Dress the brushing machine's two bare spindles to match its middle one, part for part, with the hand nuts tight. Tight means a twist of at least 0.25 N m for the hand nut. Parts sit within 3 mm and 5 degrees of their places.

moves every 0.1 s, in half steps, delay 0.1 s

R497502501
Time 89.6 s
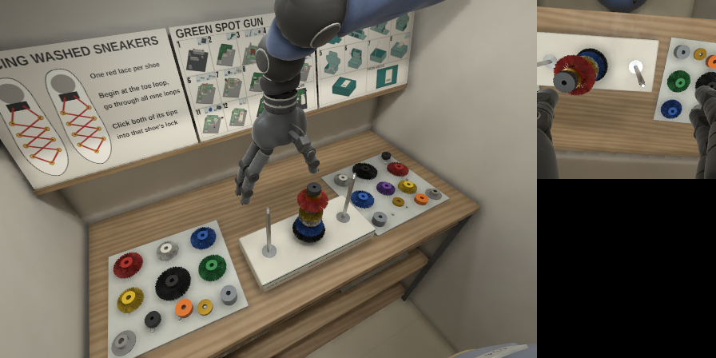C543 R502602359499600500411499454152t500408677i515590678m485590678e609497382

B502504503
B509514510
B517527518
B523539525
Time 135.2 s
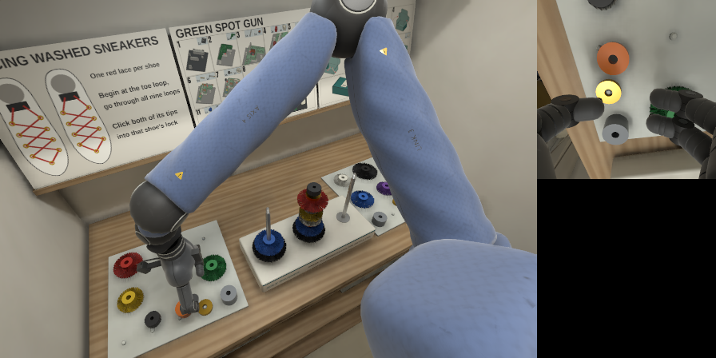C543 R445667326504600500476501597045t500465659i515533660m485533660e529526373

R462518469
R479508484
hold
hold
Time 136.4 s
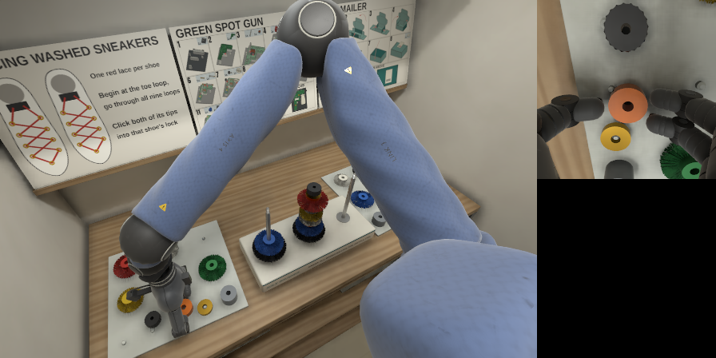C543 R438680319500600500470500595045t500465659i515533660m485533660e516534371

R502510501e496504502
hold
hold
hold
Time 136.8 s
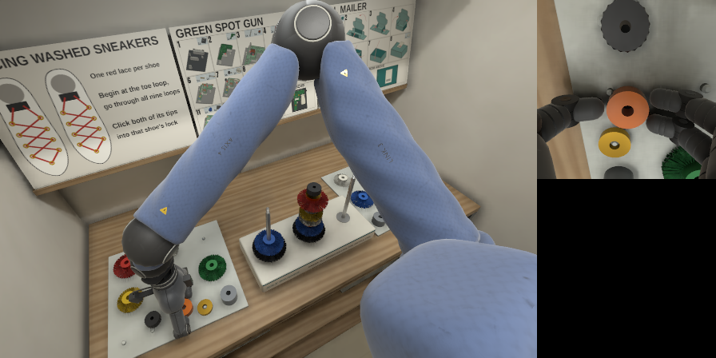C543 R438682319500600500470500595045t500465659i515533660m485533660e515535372

hold
hold
hold
R503502499
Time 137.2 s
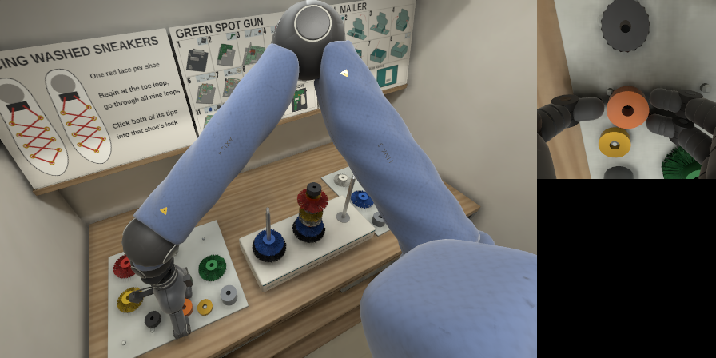C543 R438682319500600500470500595045t500465659i515533660m485533660e515535372

hold
hold
R502500501
Rt500503500i500496500m500496500
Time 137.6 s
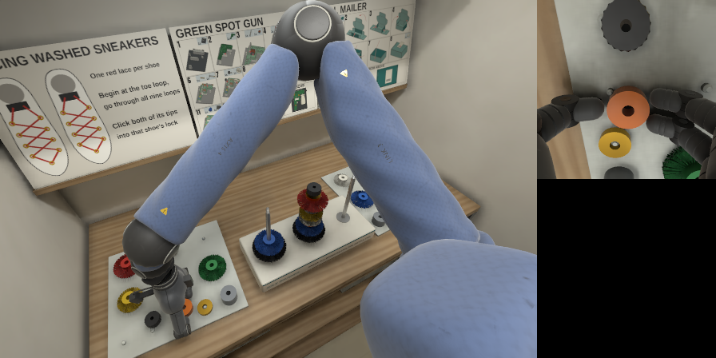C543 R438682319500600500470500595045t500465659i515533660m485533660e515535372

Ri500495500m500495500
Rt500504500i500495500m500495500
Rt500505500i500495500m500495500
Rt500501500i500499500m500495500
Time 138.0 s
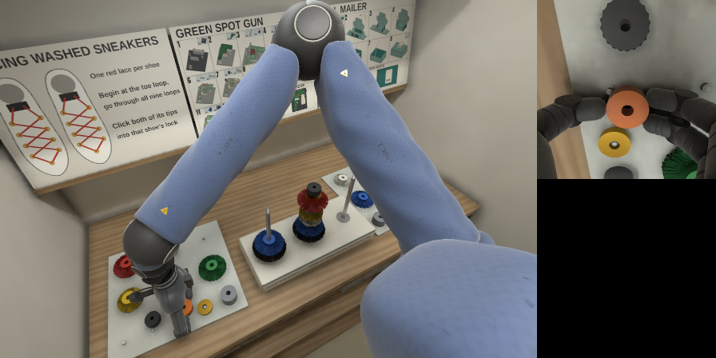C543 R438682320500600500470500595038t500468659i515529660m485529660e515535372

Rt500501499m500499499
Rt500503498i500497498m500498498
Rt500505498i500496498m500497498
Rt500504499m500497499
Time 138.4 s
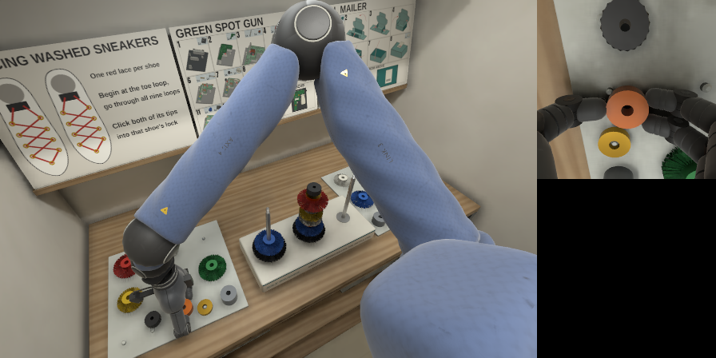C543 R438682320500600500470500595037t500469658i515528660m485528660e515535372

Rt500504499
Rt500504499i500496499m500496499
hold
Rt500505498
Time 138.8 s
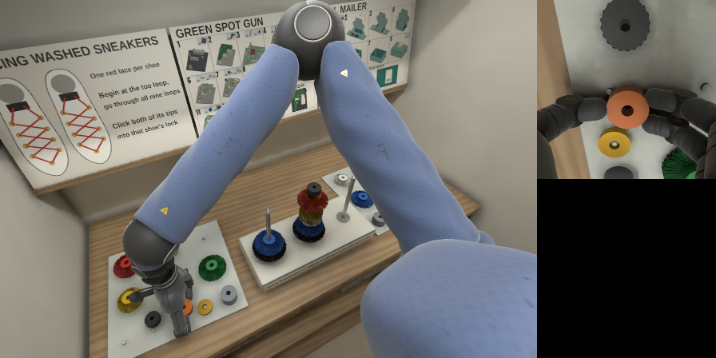C543 R438682320500600500470500595036t500469658i515528660m485527660e515535372

R503496499
R503482499i500496499
R503462502i500495499
R512438507499502502500m500496499
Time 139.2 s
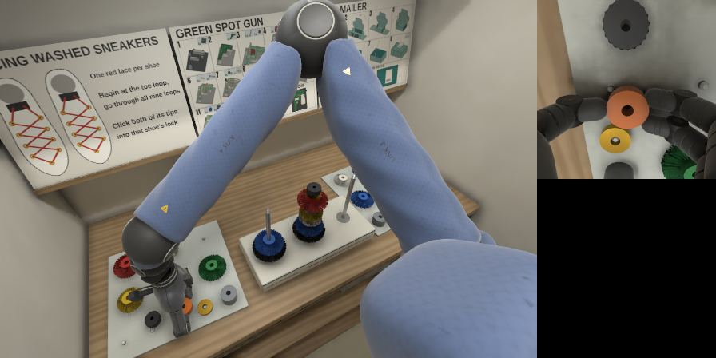C543 R439680320500600500470500595036t500469658i515528660m485527660e516534372

R521418512500506500500
R530410517500516500500e571452496
R532412520498528499500t500506498i500495498m500495498e576456499
R539416524498534499500
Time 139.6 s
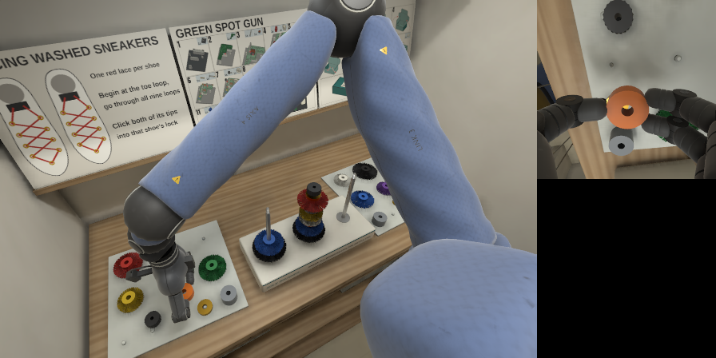C543 R443662323499600500478500598035t500469658i515528660m485527660e528526371

R543424526501536498500
R546428528501538498500
R550430530499538497500
R553434532498536499500e583478503
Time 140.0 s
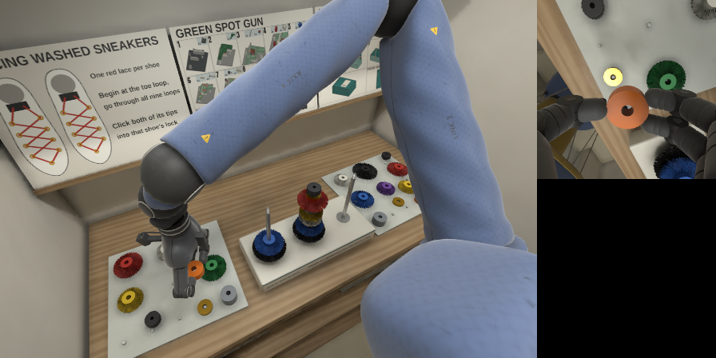C543 R452645329499600500505500600035t500470658i515528660m485527660e546519373

R555436533500536500500
R558440535501536498500
R561444539499538497500
R562450540499538497500
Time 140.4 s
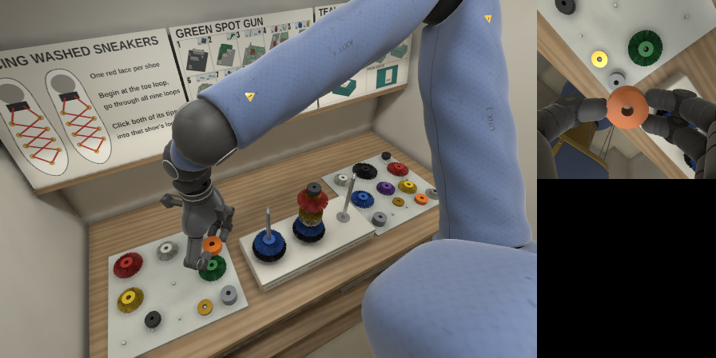C543 R464632337499600500532501595035t500470658i515528660m485527660e565515375

R566454542501536498500e582492498
R568460543501536498500e583494496
R571468545499536497500e583500499
R575480549499532497500
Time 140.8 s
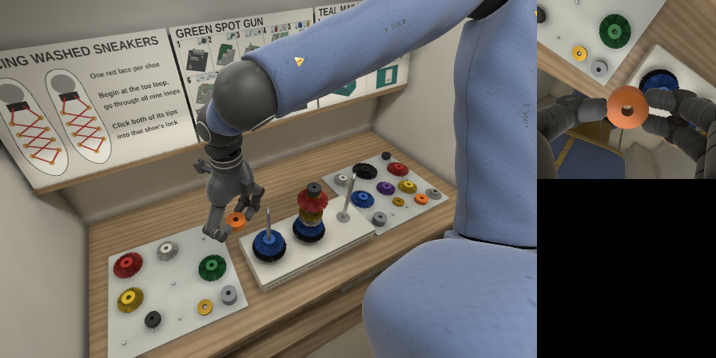C543 R479622346499600500557501582035t500470658i515528660m485527660e584514376

R575490549501524498500
R564500541501514498500
R548506529
R524506514
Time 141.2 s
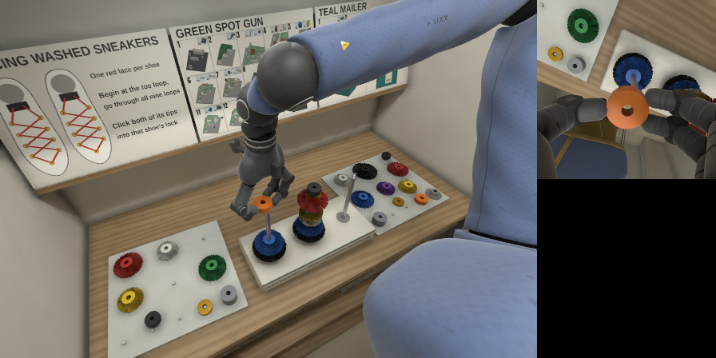C543 R493620356498600499569502573035t500470658i515528660m485527660e603518379

hold
hold
hold
R500502500501500498500
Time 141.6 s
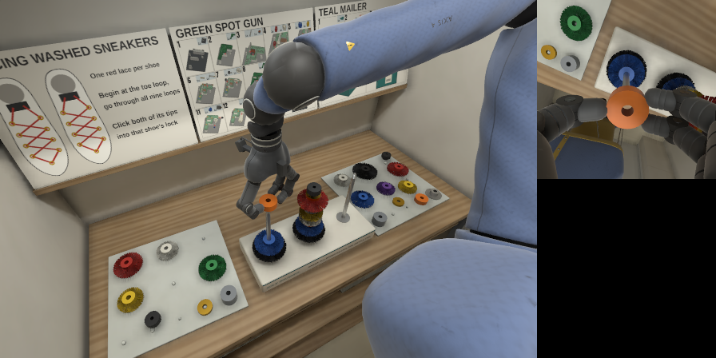C543 R495620357499600500569501573035t500470658i515528660m485527660e605519379

hold
R498504499
R495508497503500499500e492494493
R495514497e489494496
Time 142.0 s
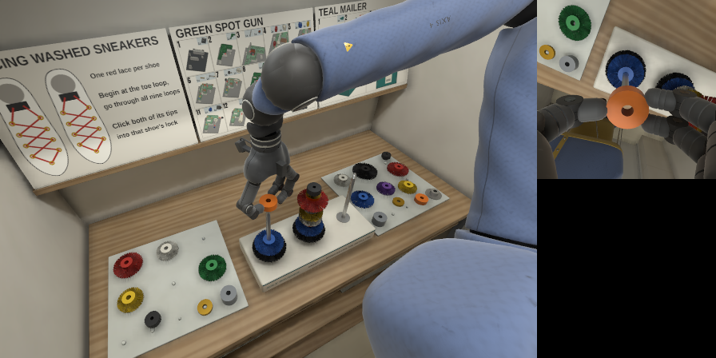C543 R495621357500600500569500573035t500470658i515528660m485527660e605518379

R498518496
R501526498
R500534500
R498538499495500493500
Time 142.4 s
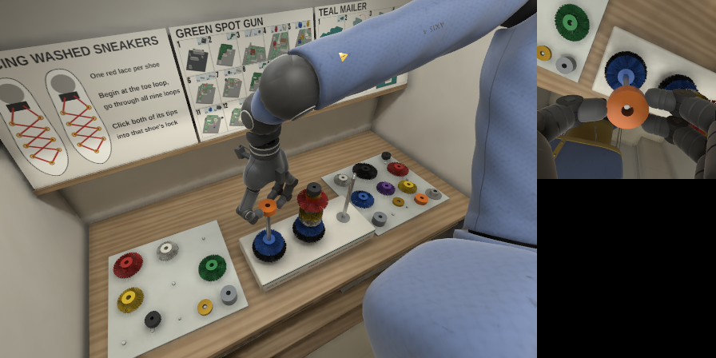C543 R495626357500600501569499573035t500470658i515528660m485527660e603518380

R498544499488500480500
R498550499483500470500e409500511
R497554501482500467500
R497556501482500467500
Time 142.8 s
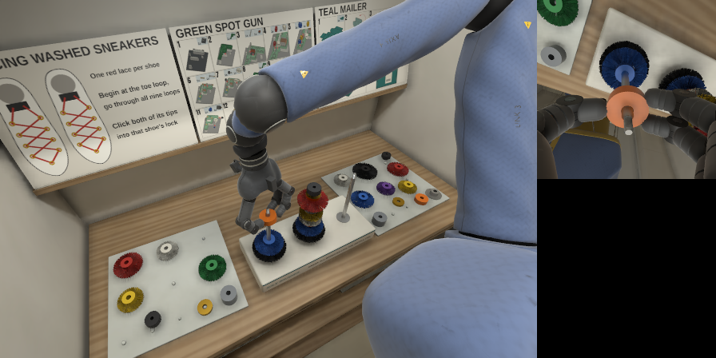C543 R495635357516598492568495573035t500470658i515527659m485527660e591520383

R497560501480500466500
R497560501485500473500
R498560499493500487500
R500550500e471524516
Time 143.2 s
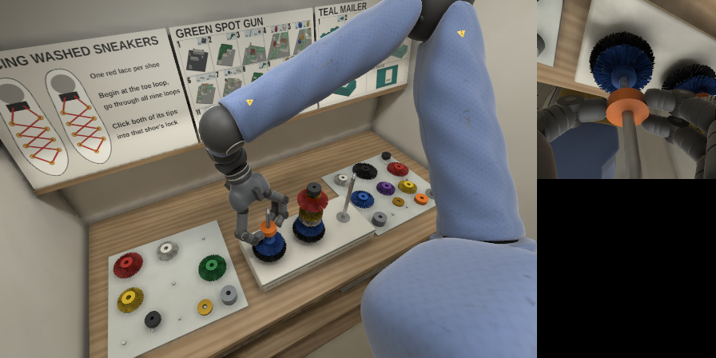C543 R495648357536591481566489574035t500470658i515526659m485528660e569524386

R500536500
R501520498500500500500
hold
hold
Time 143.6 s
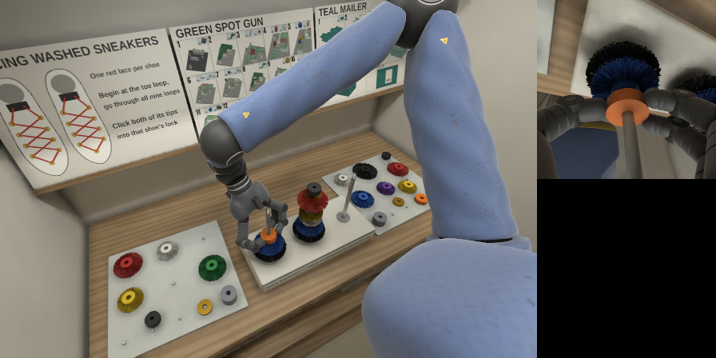C543 R495654357537591480566489574034t500470658i515526659m485528660e565528389

hold
Rt500503500i500498500m500497499
R498498499t500501500i500499500m500499500
Rt500498500i500501500m500502500
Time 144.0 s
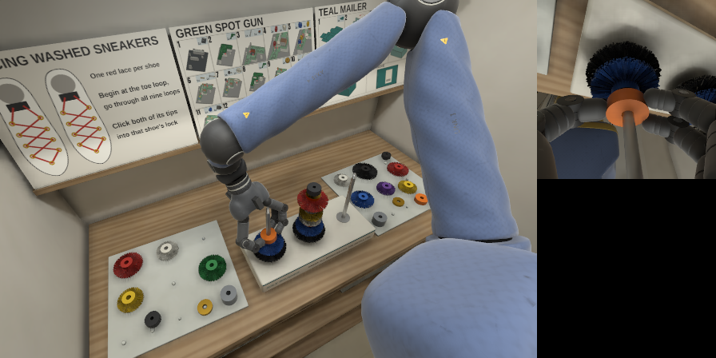C543 R495654357537591480566489574035t500470658i515526659m485528661e565528389

Rt500497500i500503500m500503500
Rt500496500i500504499m500504499
R501500498t500494502i500508502m500507501
Ri500507503m500505502
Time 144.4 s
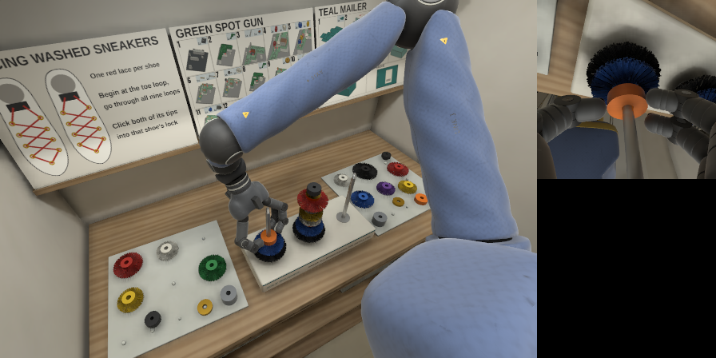C543 R495654357537591480566489574042t500467658i515530659m485532661e565528389

Rt500497502
R497500501t500504499i500496499m500496498
R484492507t500506498i500495498
R467486514
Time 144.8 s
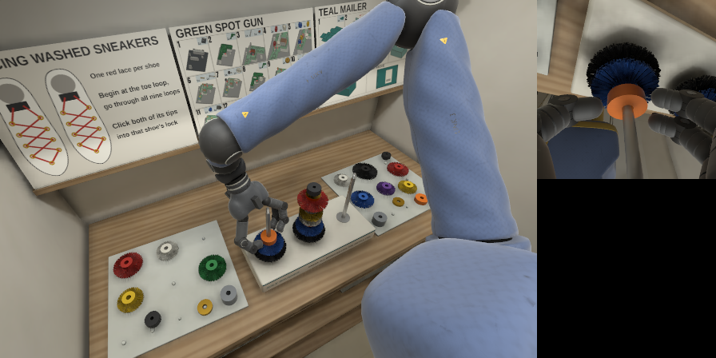C543 R494654357537591480566489574046t500465660i515533661m485534661e565528389

R443494516502500501500i500497500m500496500
R422506516504500505500t500503500i500498500m500498500
R409516515507500511500t500501500m500498500
R406520511509500517500e451514498
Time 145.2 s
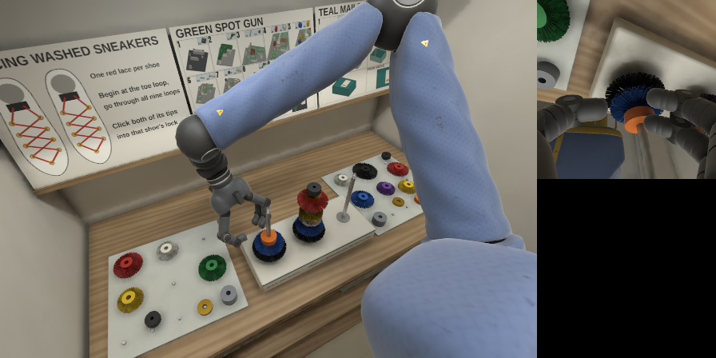C543 R480653361535592482567489574038t500470658i515529660m485530660e555528387

R404524508510500519500
R405524506512500520500
R406526504512500520500
R405526501510500519500
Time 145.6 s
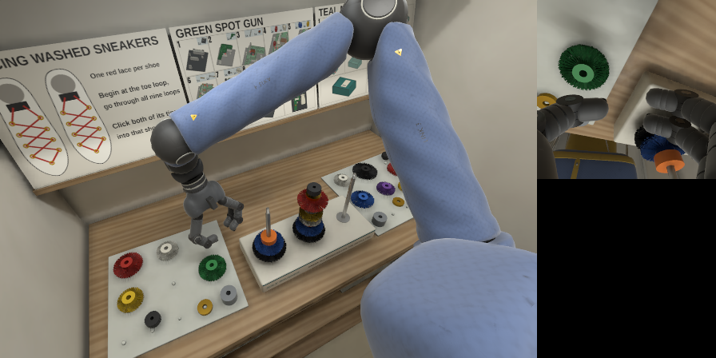C543 R459658363524596488568492573037t500470658i515529660m485530660e544532386

R405526501510500519500
R405528501512500520500
R405528501512500520500e456518493
R407528502512500520500
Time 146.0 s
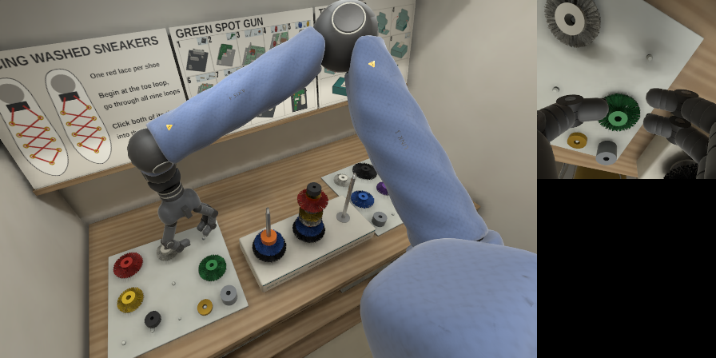C543 R438664363511599495569496573037t500470658i515529660m485530660e533537386

R408524503509500517500
R416524503507500513500
R432520503504500509500
R451512502
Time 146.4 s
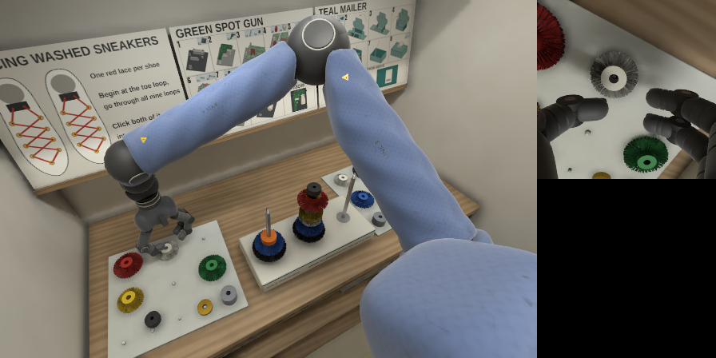C543 R419670364502600499569499573037t500470658i515529660m485530660e521542383

R474506501
hold
hold
hold
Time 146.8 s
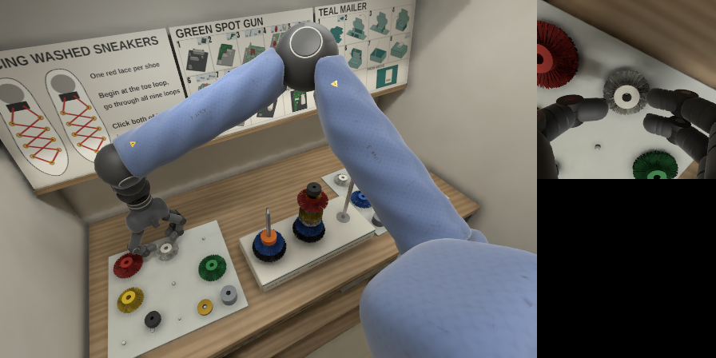C543 R413671364501600500569499573037t500470658i515529660m485530660e516545381

R504516498
R505530496
R504536498
R501530498501500503500
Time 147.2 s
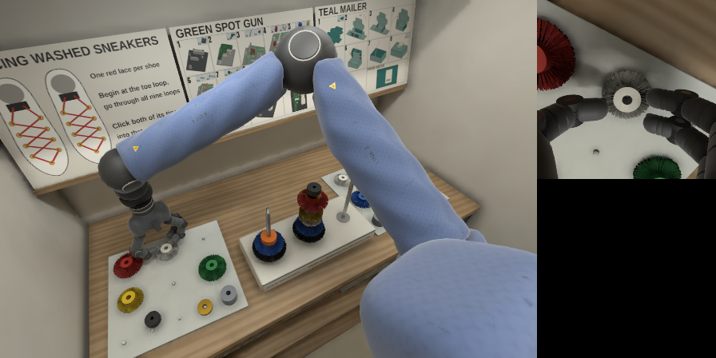C543 R414675364501600500569500573037t500470658i515529660m485530660e515546382

R501524498
R503514499
R503506499
hold
